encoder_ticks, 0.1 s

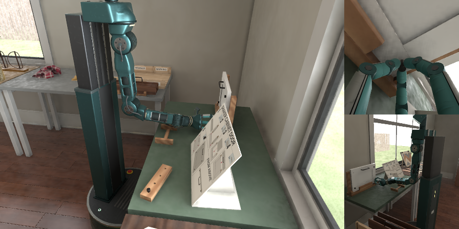R joints -13 -4 88 67 -37 -9, 553 172 69, 97 23 0, 20 -84 50, 10, tips 0 -11 152, 11 7 152, -13 8 152. Torso joints 656. Base. Camera 688 -969 712, -30 83 -47, 94 35 2
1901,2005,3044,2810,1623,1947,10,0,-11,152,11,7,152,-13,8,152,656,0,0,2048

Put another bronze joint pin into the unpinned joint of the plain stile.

1899,2012,3037,2810,1625,1948,0,0,-3,148,2,3,148,-1,4,147,656,0,0,2048
